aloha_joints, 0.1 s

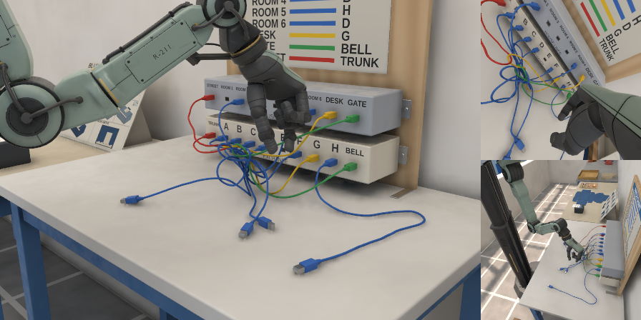R joints 50 11 112 2 -90 -37, 419 -407 146, -22 -24 -94, 93 -34 -13, 15, tips 19 32 149, 20 81 151, 8 52 90, -13 48 80. Torso joints 757. Base. Camera -422 -690 366, 88 38 -27, 39 -92 -2
[0.880, 0.200, 1.946, 0.040, -1.564, -0.638, 0.13, 0.019, 0.032, 0.149, 0.020, 0.081, 0.151, 0.008, 0.052, 0.090, -0.013, 0.048, 0.080, 0.757, 0.000, 0.000, 0.000]

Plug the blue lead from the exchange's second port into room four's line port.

[0.813, 0.160, 1.955, -0.177, -1.567, -0.339, 0.14, 0.019, 0.032, 0.148, 0.020, 0.081, 0.150, 0.008, 0.052, 0.090, -0.013, 0.048, 0.080, 0.757, 0.000, 0.000, 0.000]
